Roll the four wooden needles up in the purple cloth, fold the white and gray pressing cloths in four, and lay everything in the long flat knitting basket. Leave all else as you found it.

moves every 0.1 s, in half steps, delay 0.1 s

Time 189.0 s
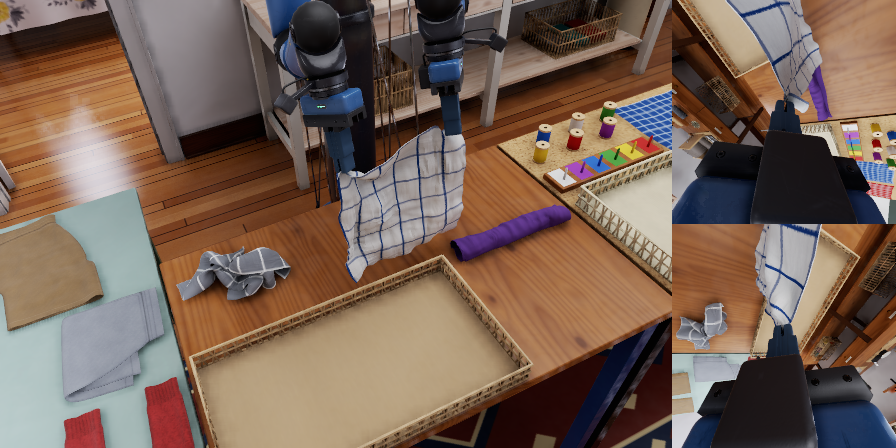C544 R492640429514594469580471447002e470628511 L541640451513594469524527593001e550619537

hold
hold
hold
hold
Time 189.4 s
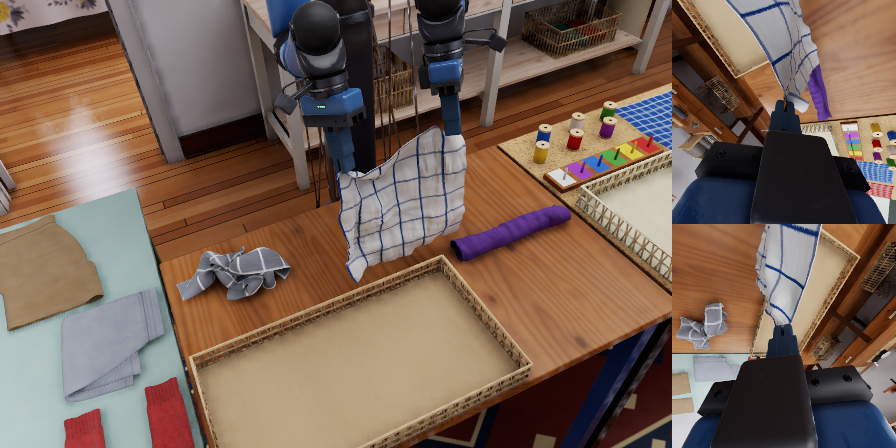C544 R492640429514594469580471447002e470628511 L541640451513594469524527593001e550619537

hold
R500516500502500501500 L500516500
R498528506503500502500 L496530505502500501500
R496532509504500501500 L494534508503500502500
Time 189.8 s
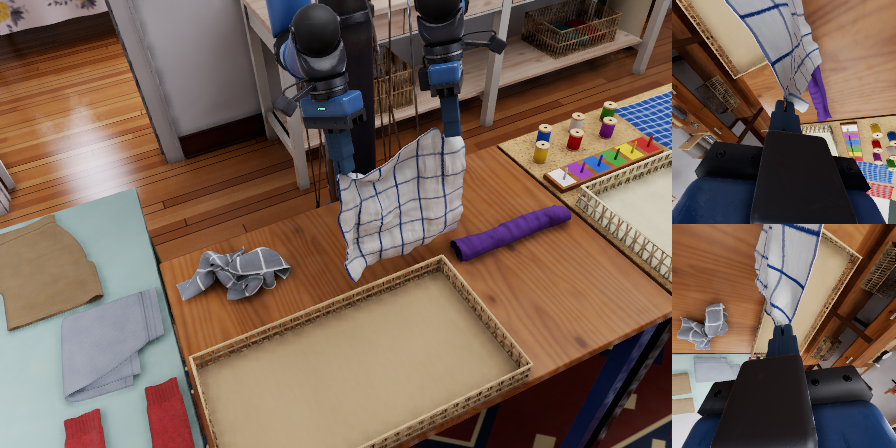C544 R491644430513595470580472447002e469628512 L540644452513594470524527593001e551620538

R494532511504500501500 L494532511506500502500
R494534515503500502500 L493534517
R491534518503500502500 L490534520503500502500
R491534523 L488534523
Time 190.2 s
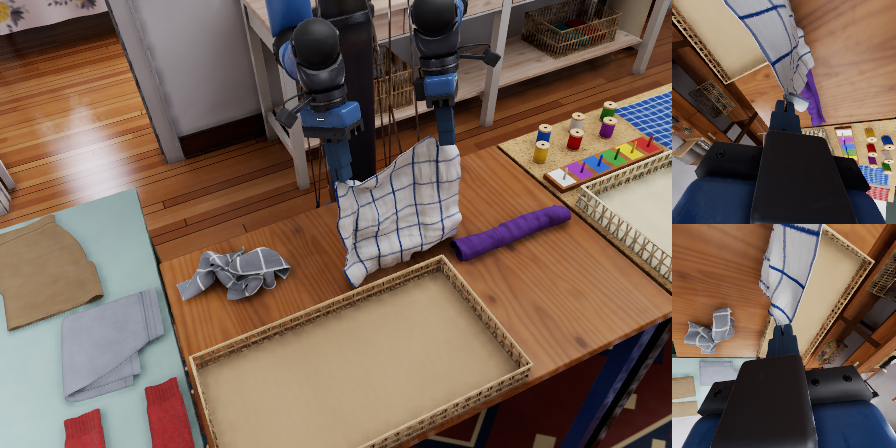C544 R489650434512595473580474446002e468630517 L538650456512595472524524594001e551622542

R489536529503498502500 L487534528503500502500
R487534530 L487534528504500501500
R487534528503500500500 L487536528
R487536528504502501500 L487534528502500501500
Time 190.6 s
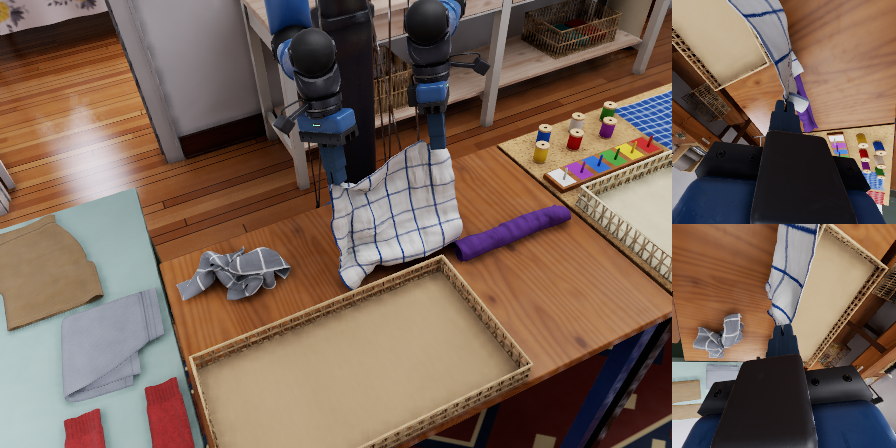C544 R487657441512596474581476446002e466632525 L535657462511596474524523594001e551625548

R488534526 L487534528503500502500
R488532526502500501500 L488534526
R487532528 L488532526503500500500
R489532529503500502500 L487532528
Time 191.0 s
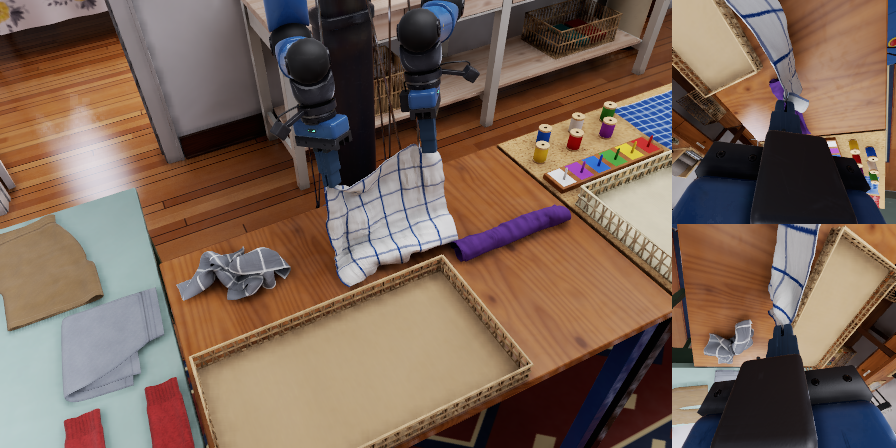C544 R484663447511596476581477445002e464633533 L533663469511596476524521595001e551627554

R489534529 L487532528503500502500
R487534528 L489534529
R486534529502500501500 L487534528
R487534530504500501500 L486536529504500501500
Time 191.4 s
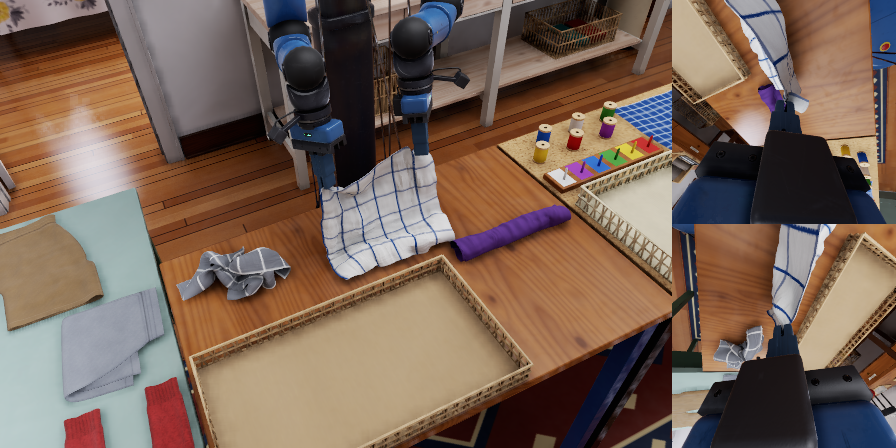C544 R481670455510597477581479445002e463633541 L529670476510597477524520595001e552629560

R487536530506500502500 L487536530506500502500
R487538530 L486538532
R486538532503500502500 L485538531503500502500
R486538532505500504500 L485538531505500504500
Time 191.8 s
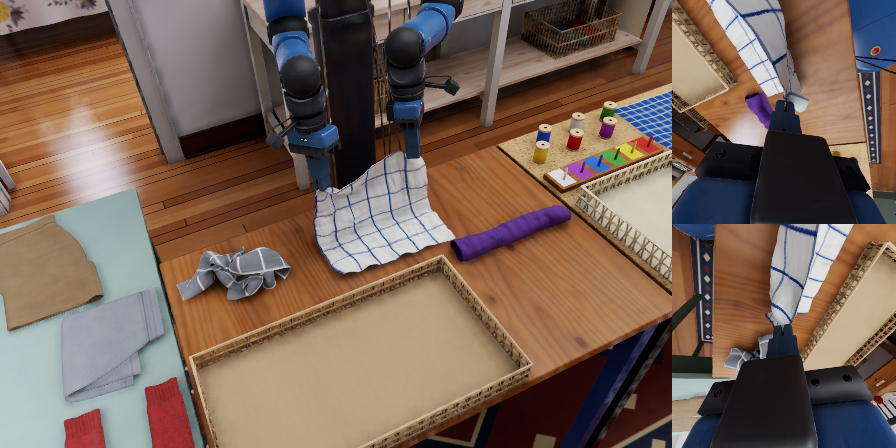C544 R477678462509598480581481444002e461633549 L526678484509598480523517596001e553631565

R487538530506500502500 L486538532506500502500
R487538530506500502500 L487538530506500502500
R486536529 L487536528
R486536529503500502500 L486534529503500502500
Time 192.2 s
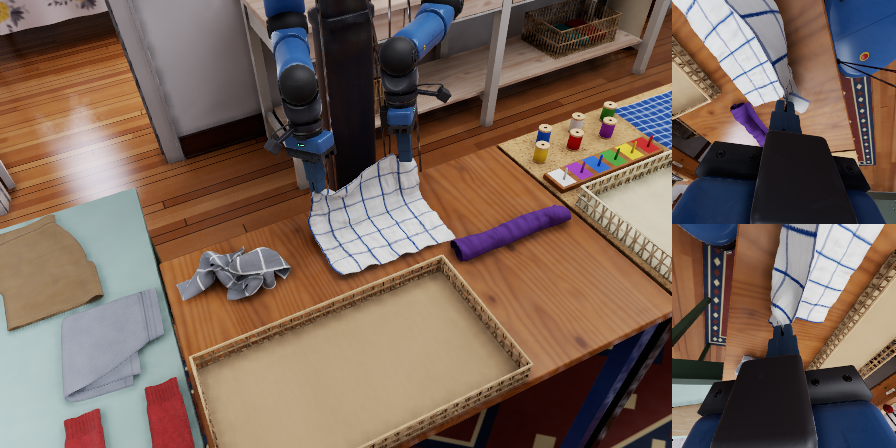C544 R474685469507598484581485444002e461632555 L523685491507598483523515596001e554632570

R489534529505500504500 L486534529506500502500
R487534530 L487532528506500502500
R487532528504500501500 L489534529
R489532529506500502500 L489532529503500502500
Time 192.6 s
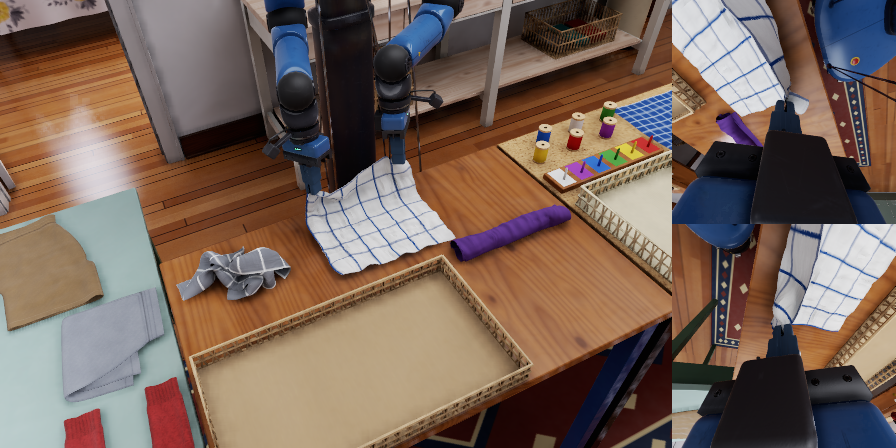C544 R471692476506599487582487443002e461631560 L520692498506599487523512597001e555632573

R490530527 L487530528505500504500
R489530529503500502500 L487530528506500502500
R486528529506500502500 L487528528506500502500
R486526532506500502500 L486524529505500504500
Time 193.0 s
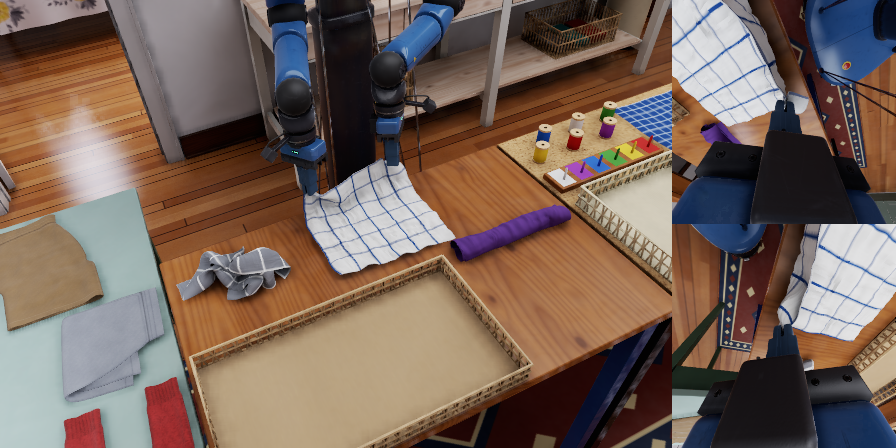C544 R468698483505599490582491443002e461630565 L517698505504599490523509597001e556633576

R486524532506500502500 L486524532506500502500
R486522532506500505500 L487524535508500503500
R486520532506500505500 L485520534508500503500
R493514520 L491512518
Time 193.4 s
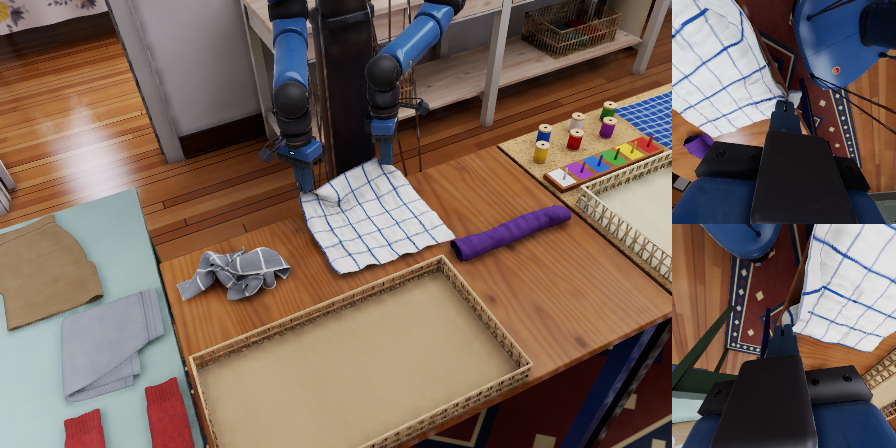C544 R465702491502600494582495443002e461629569 L514702513502600495523505597001e557633579

L498506503
hold
hold
hold
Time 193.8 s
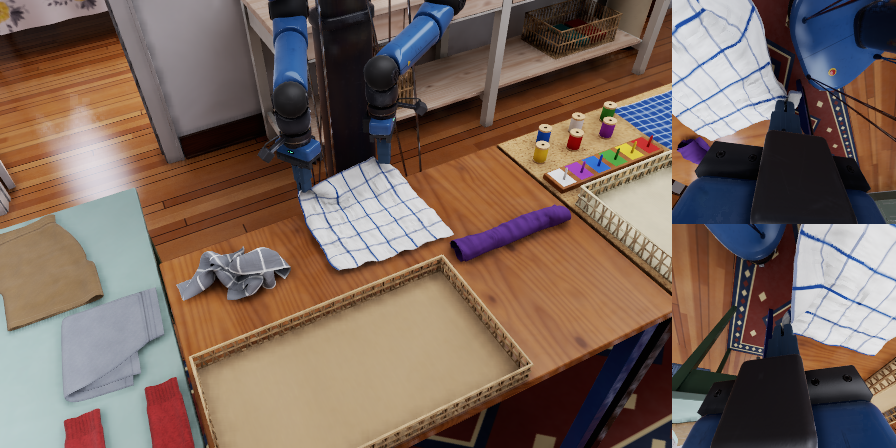C544 R465702492502600495582495443002e461629570 L513702513502600495523504597001e557633579

hold
R501502498
Re506500522 L501502498e508508513
R501502498e507508525 Le509518514
Re507516525 Le509526514
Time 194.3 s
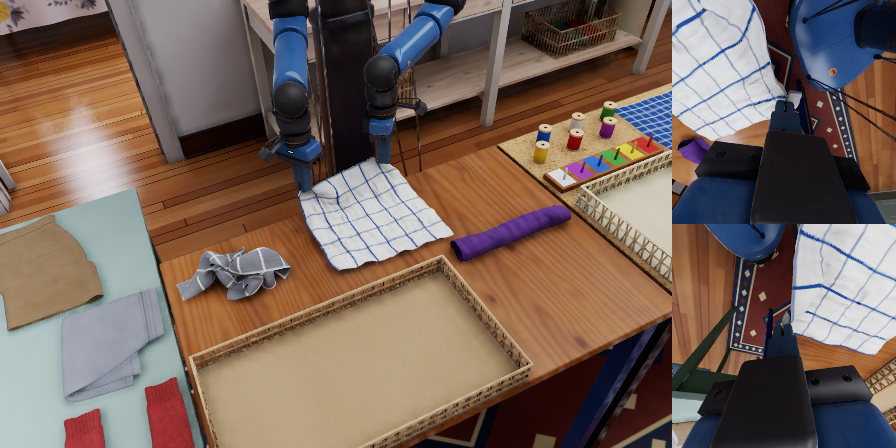C544 R465702492502600495582495443002e461630570 L513702513502600495523504597001e557635579

Re507520525 Le508530513
R501504498e505518524 Le508528513
Re506512522 L500504497e506522512
Le506512512
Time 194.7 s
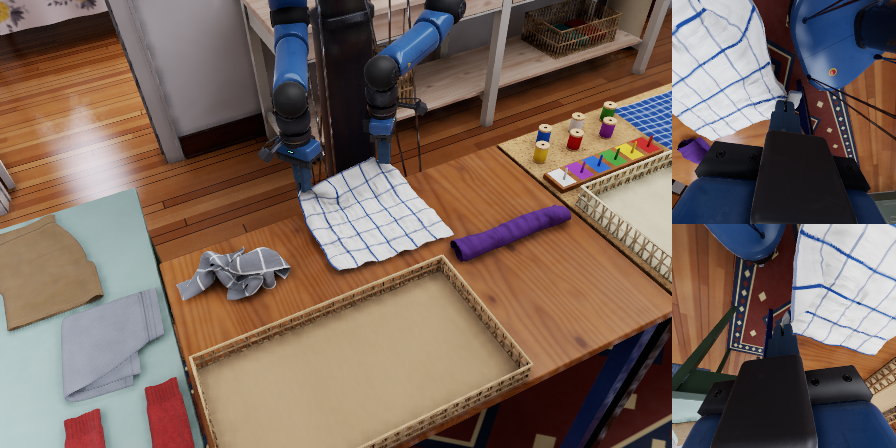C544 R465702492502600495582495443002e461636571 L513702513502600495523504597001e558640580

hold
hold
R506492485501496498500 L511492486499490502500
R514478471503492500500 L520478473499480504500
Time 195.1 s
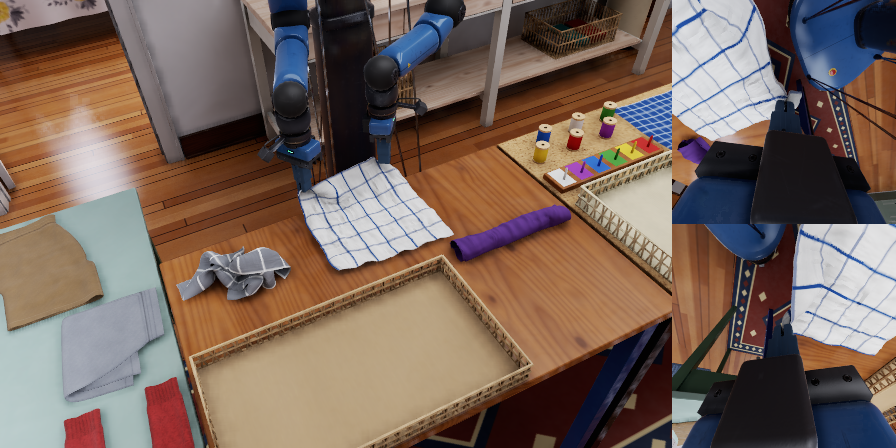C544 R465702492502600495582495443002e461637570 L514702513502600495522504598001e558641579

R517476463502492501500 L525474466498478506500
R517478463500492500500 L523478465498478506500
R516482465500492500500 L521484465499476504500
R516488465500492500500 L521488465499476504500
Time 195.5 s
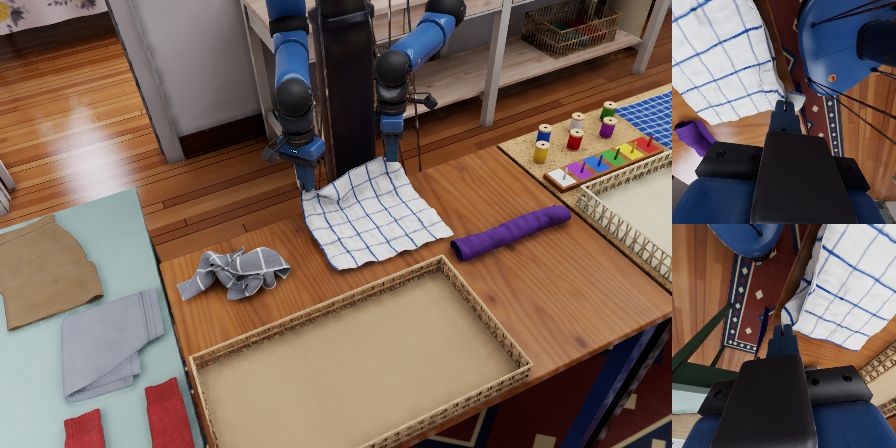C544 R468696484503600496585495448002e461639562 L519696506498600494504506600001e557641577

R516494465502492501500 L521492465500474507500
R517496463503492502500 L520496463503472510500
R517498460503492502500 L519500461503470510500
R518498459503492502500 L517500460502470511500
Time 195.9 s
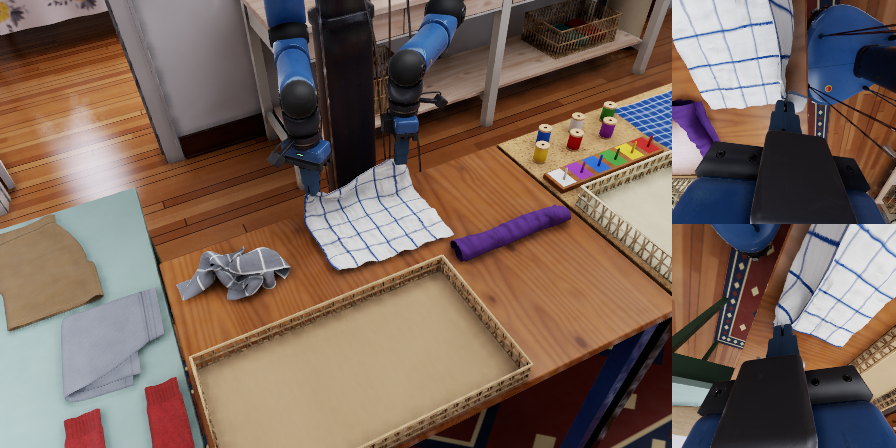C544 R472694477502600497588497453002e461640553 L523694499494600494483505598001e557640573

R519500461504492501500 L519500461502470511500
R519500461503492500500 L517498460503470510500
R516502462502492501500 L517500463503470510500
R515502464503492502500 L516502465502470511500
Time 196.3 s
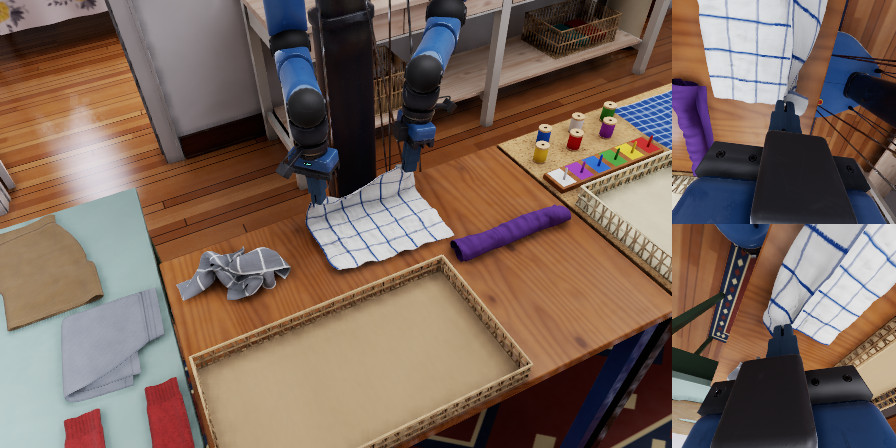C544 R476693467501600500591499460002e462641543 L527693490486599493458500591001e557639568

R516504465502494501500 L516506465504474511500
R516508465500494500500 L516508465504476511500
R515514466500492500500 L515512466504476511500
R514516468500494500500 L514516468504478511500
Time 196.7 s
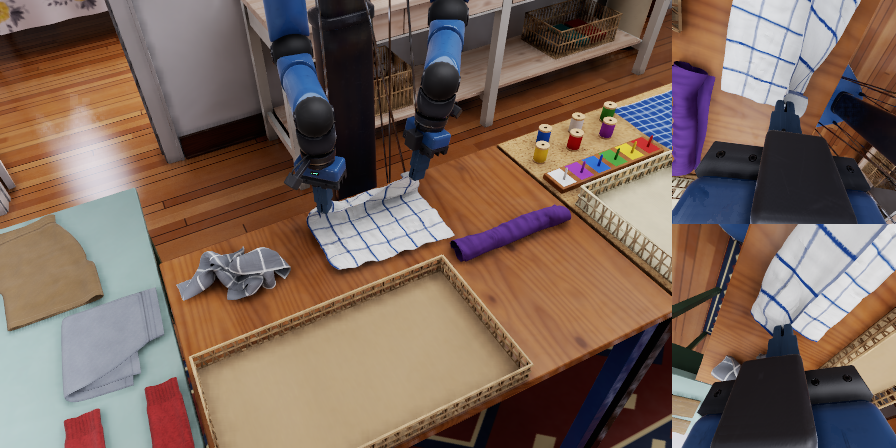C544 R478694461500600500593500464002e464641535 L530694483480598493443494582001e557638562

R514518468500494500500 L514518468504478511500
R514520468500494500500 L515522469504476511500
R513524470500494500500 L515524469504476511500
R513526470500494500500 L513526470504478511500
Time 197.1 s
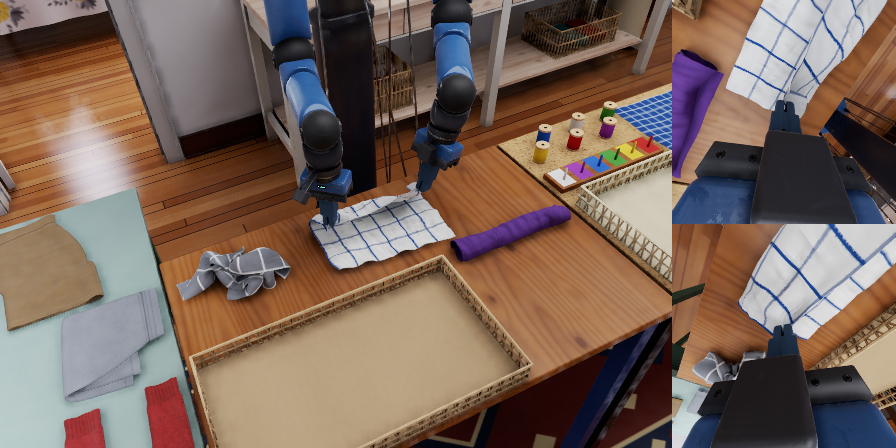C544 R481697454500600501595500468002e466640528 L533697477473596493430486570001e559636557

R514524471498492499500 L513524470504478511500
R513524472498492499500 L511524471504478511500
R512524474500494500500 L513524472504480511500
R512526474500494500500 L512526474506484509500
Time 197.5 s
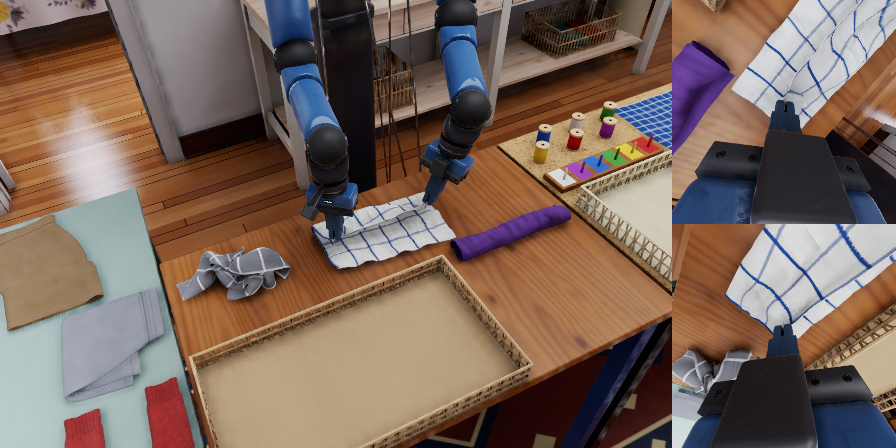C544 R484702449500600500596500473002e467639522 L536702471467594491421478557001e560635552

R509526474500494500500 L510528473504486508500
R509528474500496500500 L511530476504486508500
R511530476500494500500 L511530476506486509500
R509532477499494502500 L511532476506486509500
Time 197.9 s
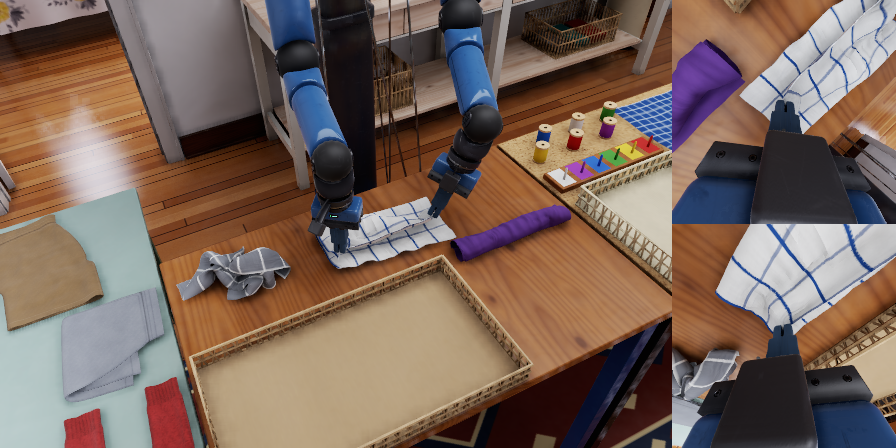C544 R486708443501600501598500478002e469637516 L538708466461591490417469546001e562631545

R509532477499494502500 L509534474504486508500
R508530479500494500500 L508534476504486508500
R505522486 L507524483
hold
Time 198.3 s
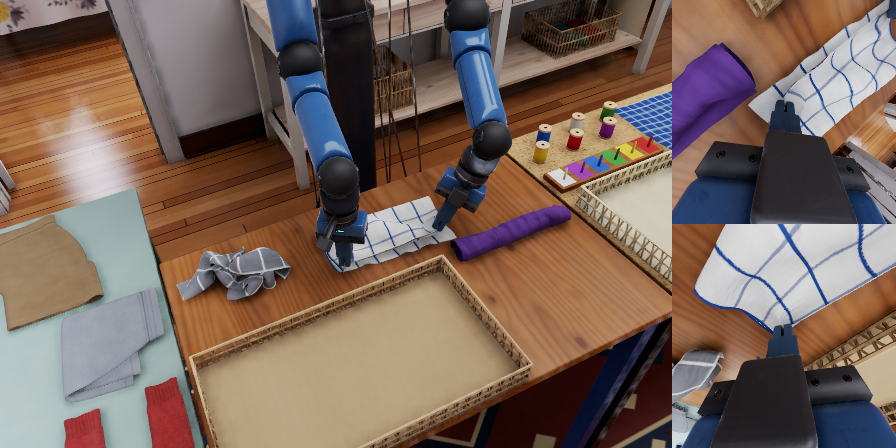C544 R488713440500600501598500481002e470635511 L540713462457589489415463538001e563627537

hold
L501506496
hold
hold
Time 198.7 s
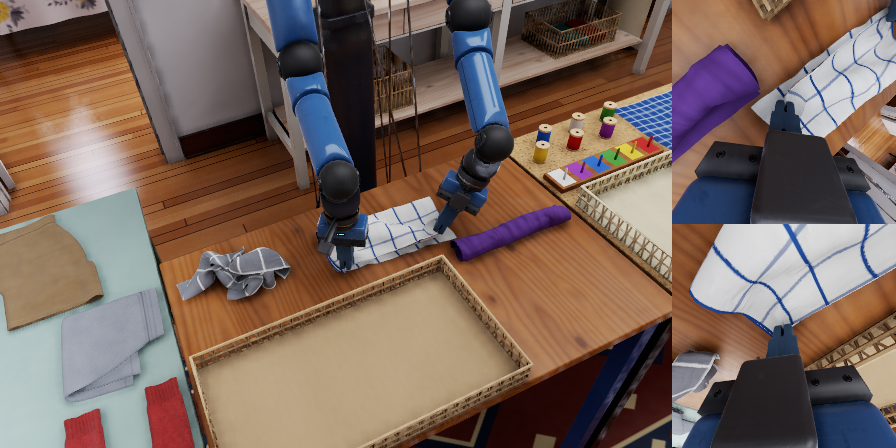C544 R488713440500600500598500481002e470635511 L540713462457590489415464538001e563627537

hold
L500510493
L500512493502500501510
L502510494500500500507
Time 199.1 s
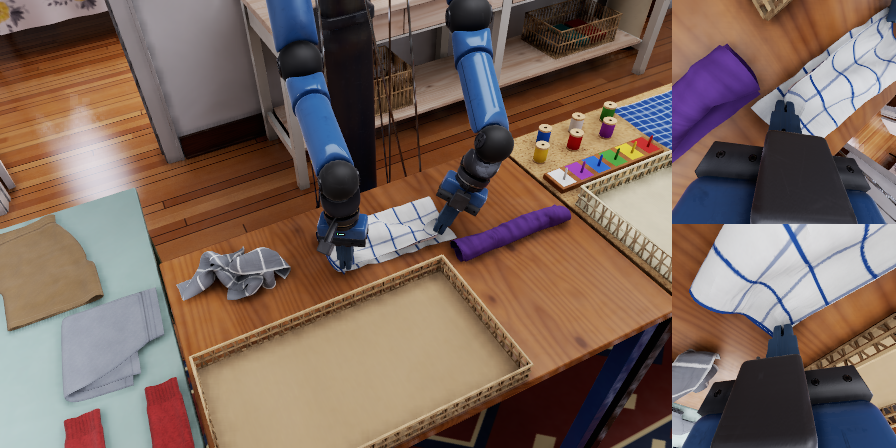C544 R488713440500600501598500481002e470635511 L540713462457590490415463538001e563627536

hold
hold
L500506493502500501507
L502506494
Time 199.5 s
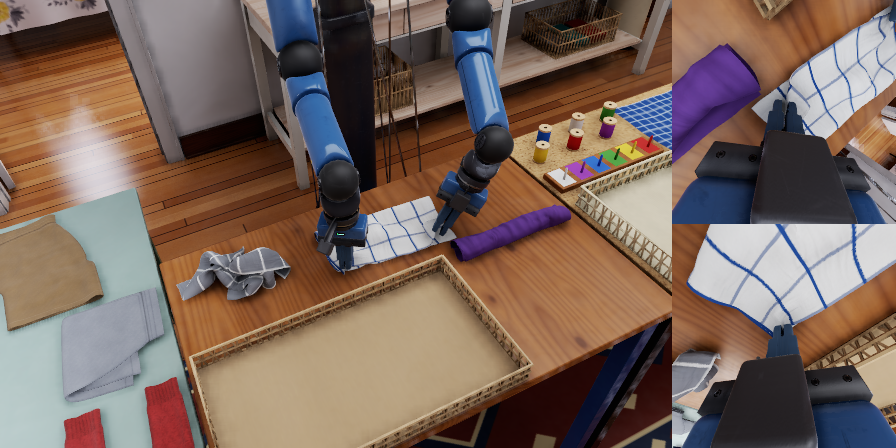C544 R488713440500600500598500481002e470635511 L540714462457590489415464538007e563627536

L503504492500500500500
L506504492
L510504490498500499500
L515504486
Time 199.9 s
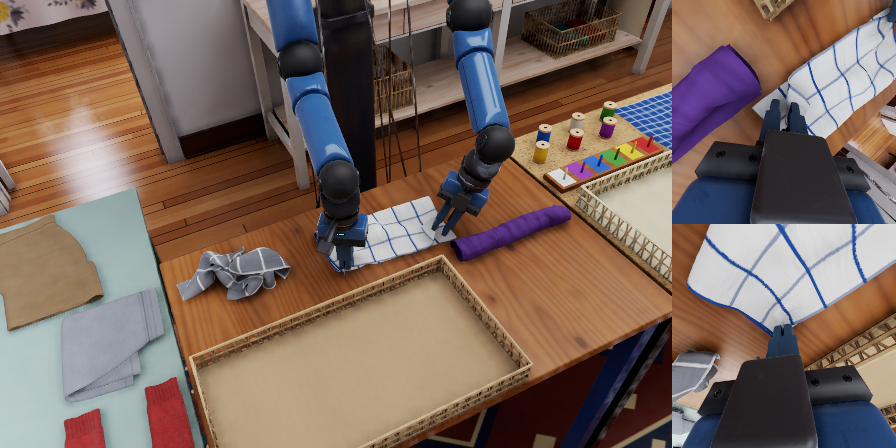C544 R488713440500600500598500481002e470635511 L541713462457590489415463538014e564627537

L519504484498500499500
L522502484497500500500
L522500487497500500500
L518498489498500499500
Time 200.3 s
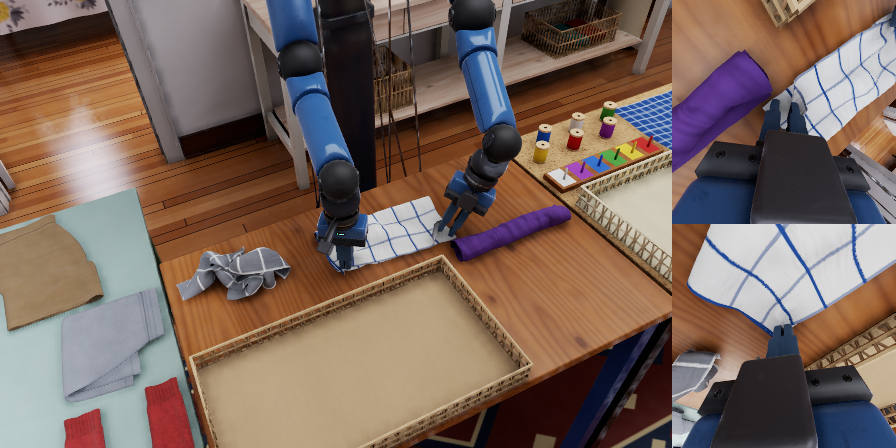C544 R488713440500600500598500481002e470635511 L545711459457590487415465539014e566626536

L516498492497500498504
L512492494495504494500
L511484496494506488507
L510474497494508488500
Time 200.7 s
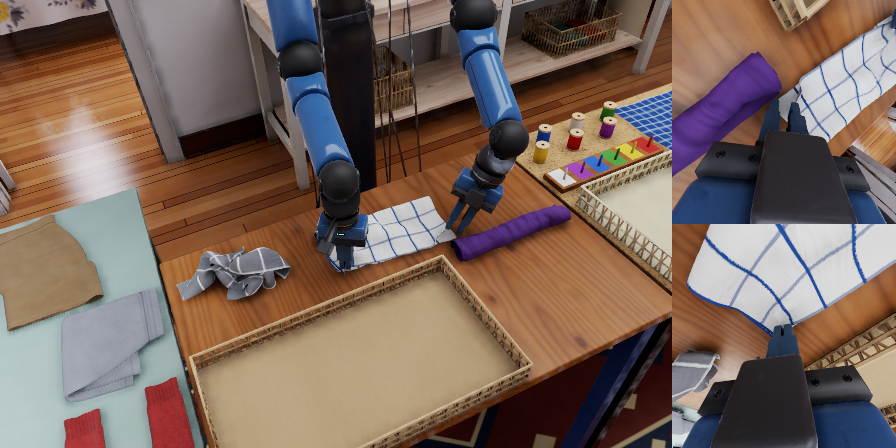C544 R488713440500600500598500481002e470635511 L548709459460591485414469541021e565629540

L508464499494508488503
L507458498492508487500
L506458499492508487500
L504476498
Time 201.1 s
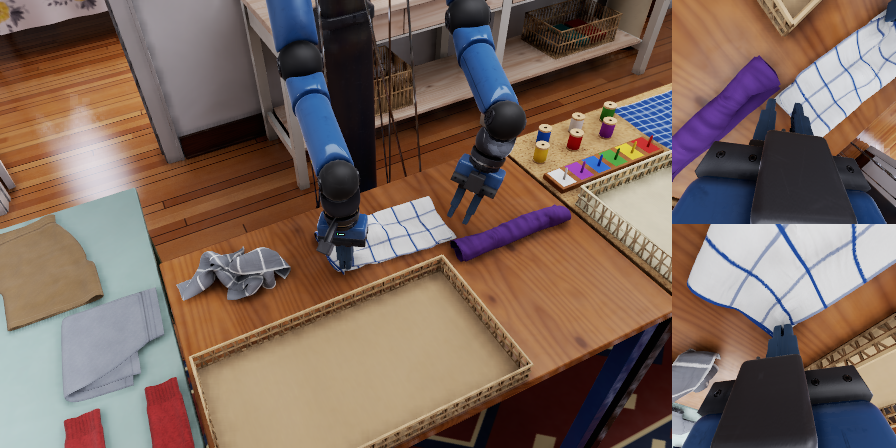C544 R488713440500600500598500481002e470635511 L550699460469593482414481548024e564632546

L502496497
L500504493500500500500
hold
R501506496 L501506496
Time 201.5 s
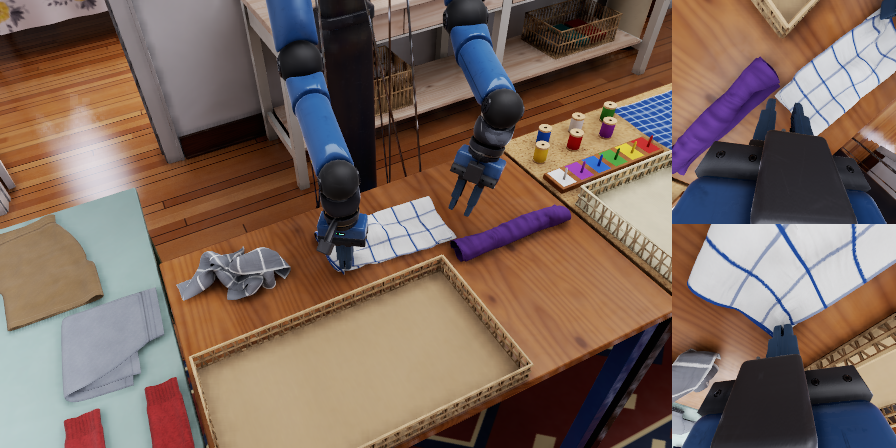C544 R488713440500600500598500481002e470635511 L550697460471594482414483549024e564632546

R502508491
R504512485
R503514482
R503514482
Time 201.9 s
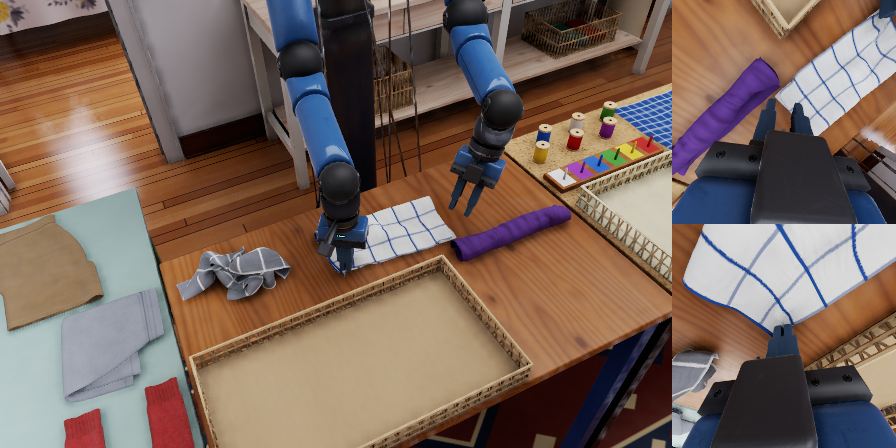C544 R488714438500600501598500481002e471634509 L550697460471594482414483549024e564632546

hold
hold
R501508496
hold
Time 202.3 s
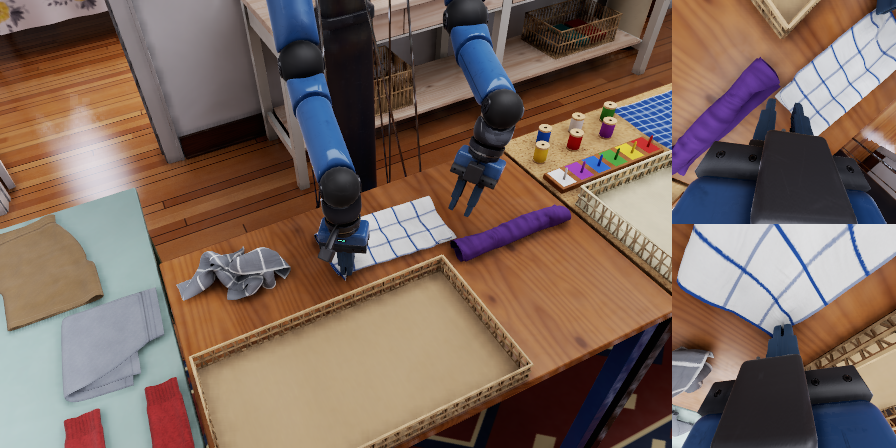C544 R488715437500600501598500481002e471634507 L550697460471594482414483549024e564632546

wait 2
R499510494500500500510
R498510493500500500507
R498508493500500500513
R496508492
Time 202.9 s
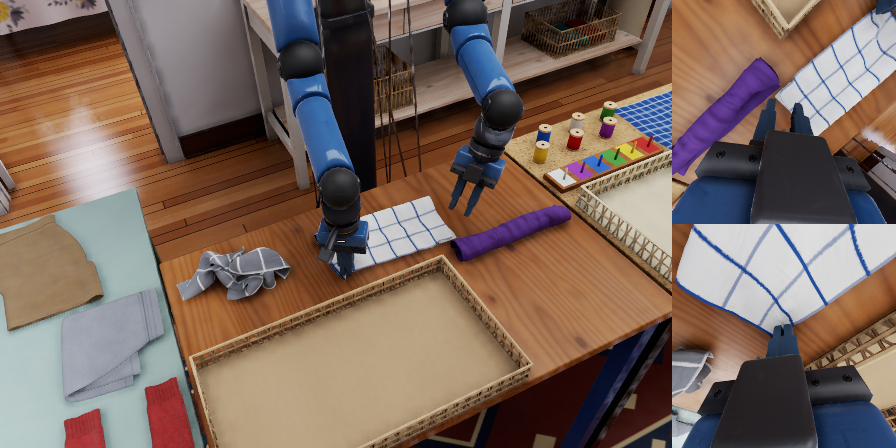C544 R488715437500600501598500481006e471634507 L550697460471594482414483549024e564632546

R494506491500500500510
R496504492
R496502492500500500503
R494496491499502502500
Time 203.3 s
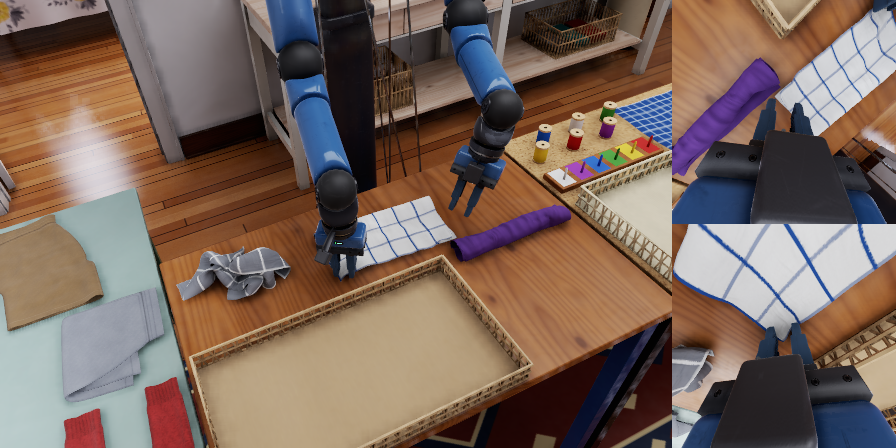C544 R487715436500600501598500481023e471633506 L550697460471594482414483549024e564632546

R494490488499504502500
R494484488500504500500
R494476488500506500500
R496474495497516498500
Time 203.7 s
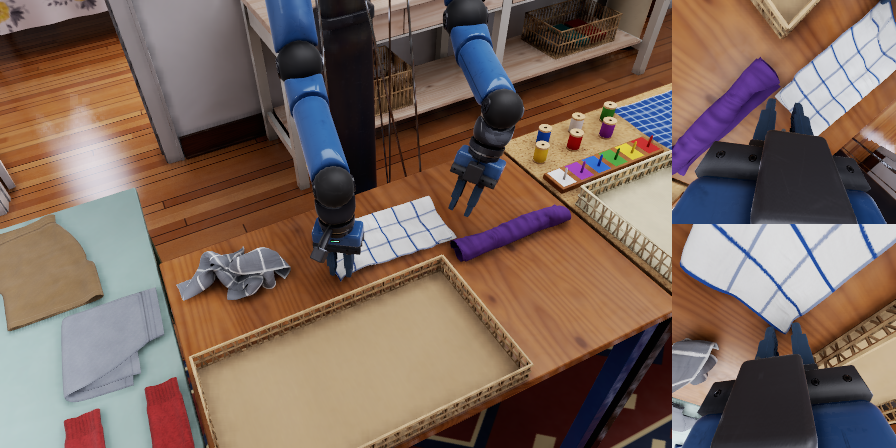C544 R485711434500600500598500479023e470633507 L550697460471594482414483549024e564632546

R498474503495526496504
R497472510494530495500
R495468516494530495505
R492466524494530495500
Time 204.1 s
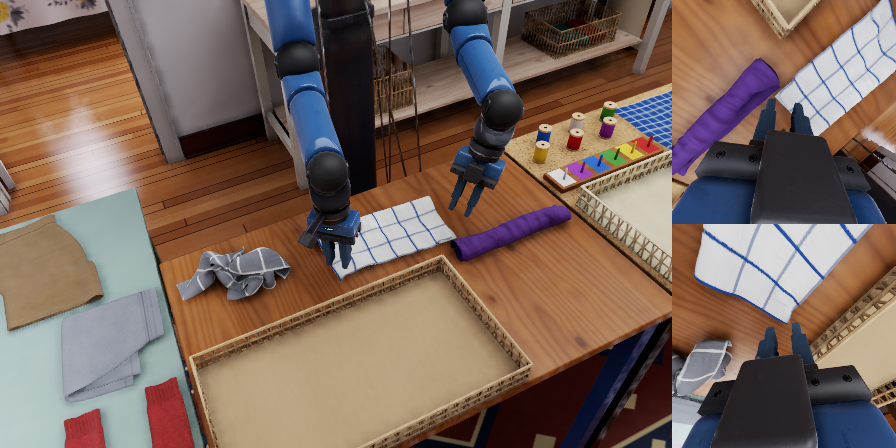C544 R484702436503600495590495458023e468637514 L550697460471594482414483549024e564632546

R492466524494528495500
R496482515495516496500
R499498504
hold
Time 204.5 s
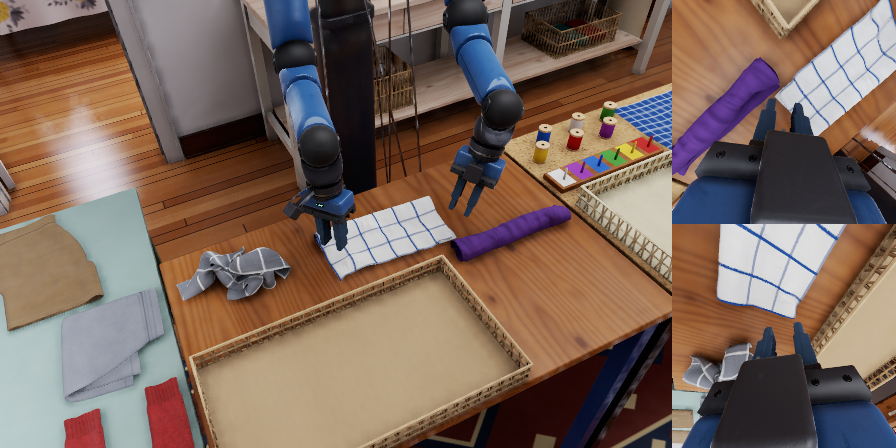C544 R483697441505599490584491446028e466639522 L550697460471594482414483549024e564632546

R501506496502500501500
hold
hold
hold
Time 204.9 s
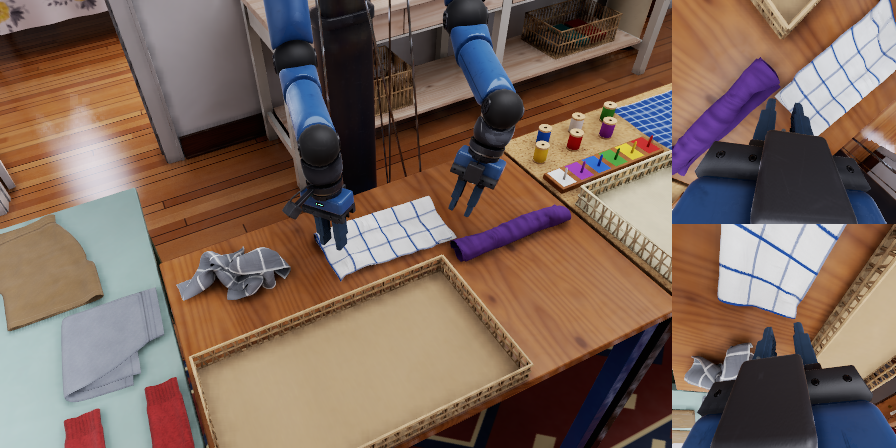C544 R482697440504599491584491446028e466638521 L550697460471594482414483549024e564632546

R501498506500512497500 L494498495498514496500
R499494512501526496500 L489492494496528492500
R498492516501530496500 L488490493494532491500
R500490517501530496500 L486492492494532491503
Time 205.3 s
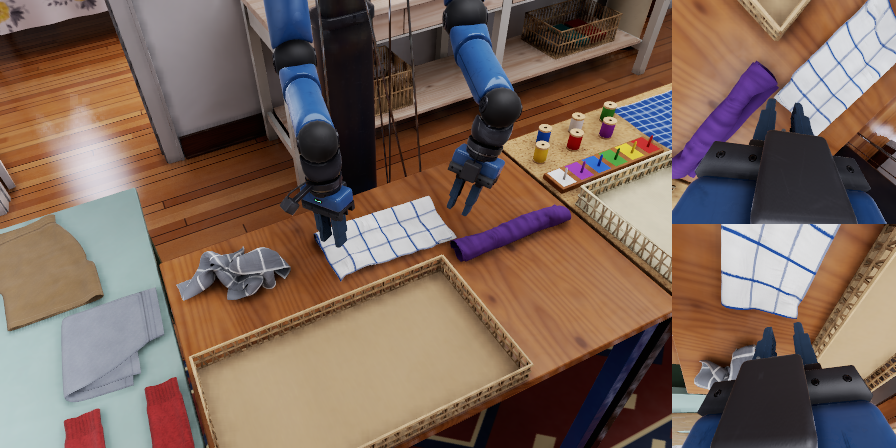C544 R482695442505599490576490436028e466639524 L548695459472595483421487560024e563632545

R500490517501530496500 L486492492496532492500
R501492516501530496500 L488492493496530492500
R504492515501530496500 L488492493494530491500
R505492516501530496503 L486494492494532491500
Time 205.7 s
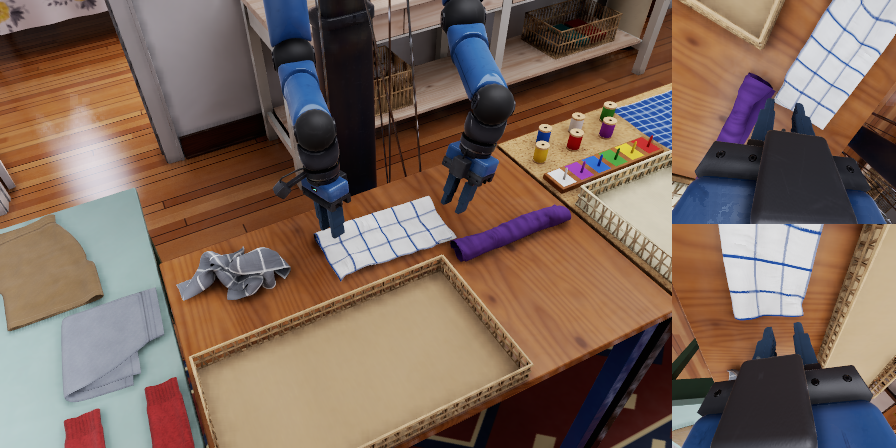C544 R482692447506599489559487420028e465640529 L545692459475596486437495578027e561631543

R504492515499528494500 L486494492496532492500
R504494515499528494500 L486494492496530492500
R506494515501530496500 L484494491494530491503
R506494515501530496500 L486492489494532491500
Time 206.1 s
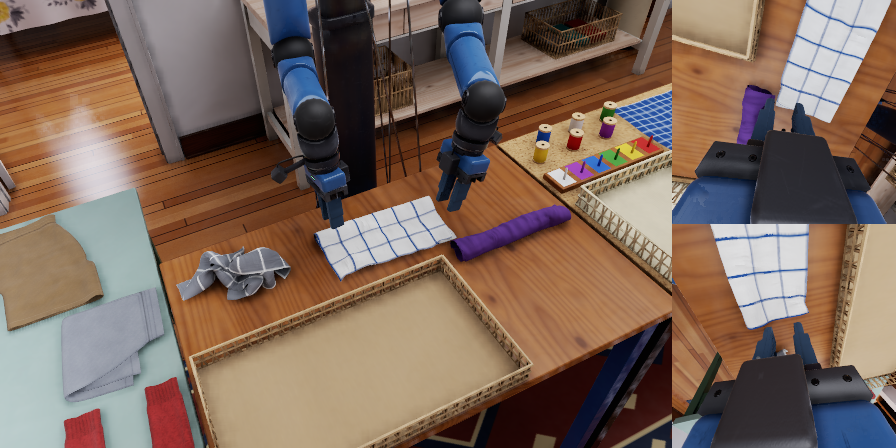C544 R483690451508599487539485409031e464641534 L542690458478597488458502591027e559630541

R506494515501530496500 L486494489494532491500
R506494515501530496500 L486496492494530491504
R506496515501528496500 L486496492496530492500
R508496513501528496500 L484496491496530492500
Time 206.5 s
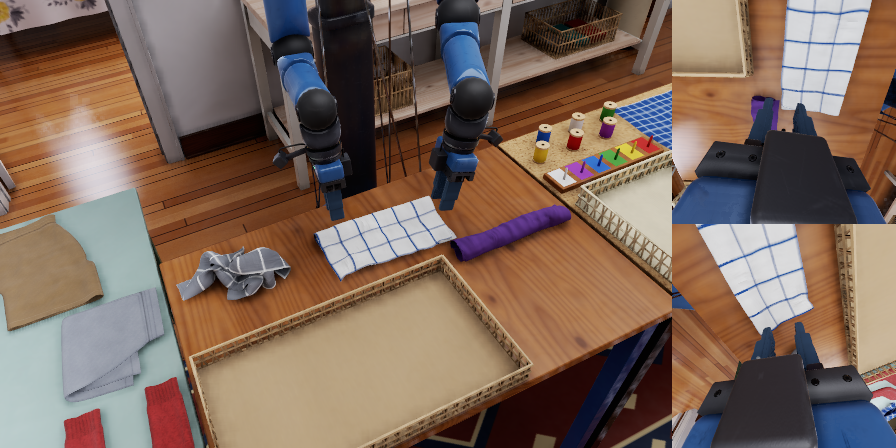C544 R484688455508599486516484403031e463641538 L538687457482598488481508598031e557629540

R509496512501530496500 L483496490494530491500
R509496512501530496500 L483496490494532491500
R509496512501530496500 L484498491498532493500
R510496513502530494500 L483500493500530493500
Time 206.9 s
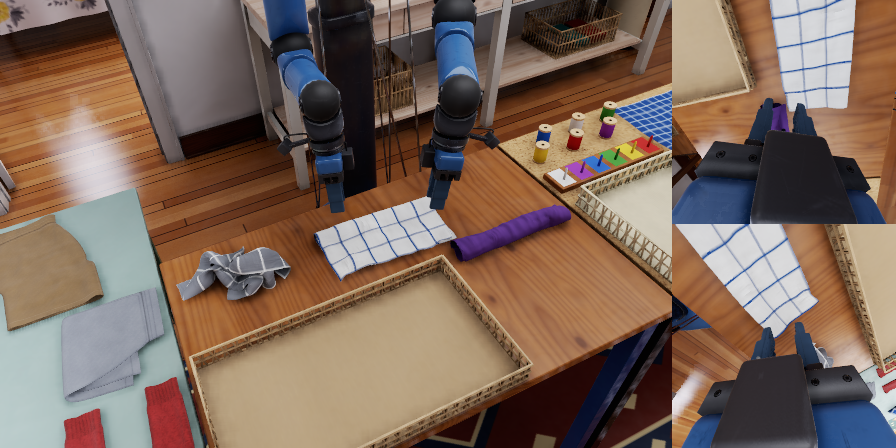C544 R486686458508598484493484401031e463641541 L534685455486598488506513599031e555627538

R513496512504530495500 L482498491502530494500
R513498512504532495503 L482496491501532496503
R513498512502532494500 L483498490501532496500
R515498514502530494500 L483498490501532496500
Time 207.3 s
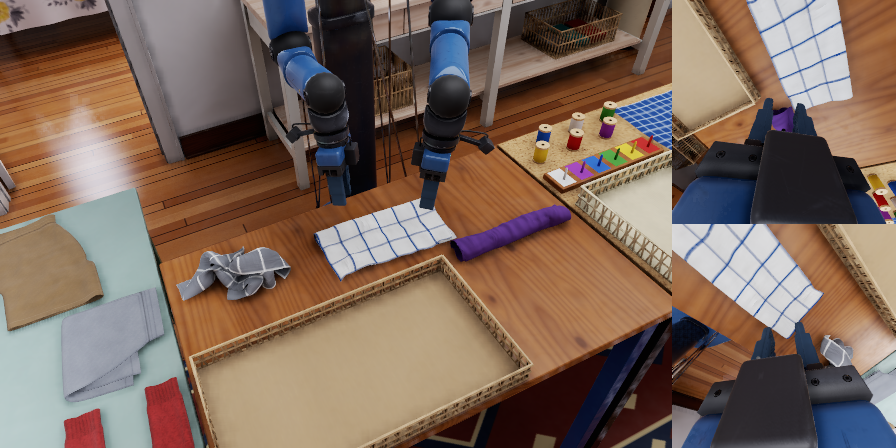C544 R488684461508598484469487406031e462641544 L531684454488599492530511595031e552625534

R516498515504530495500 L480498490502532494500
R518498513504530495500 L480500490502530494500
R519498511502532497500 L480500490499530494500
R520498513502532497500 L480500490499532494500
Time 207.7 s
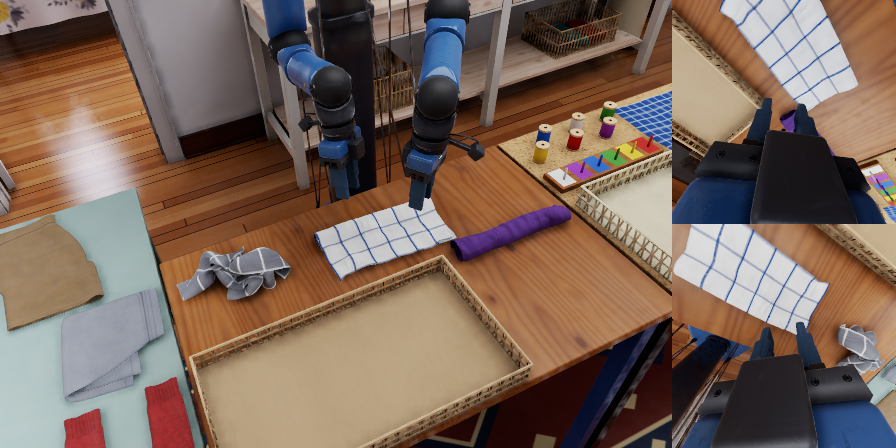C544 R492683465507598484444490417034e461641545 L526683453491600496555508583034e549622530

R522498514502530494500 L481500489501532496500
R522498514502530494500 L480500487501532496500
R523498512502532494500 L480500487502532494500
R523500512502532494500 L478500489502532494500
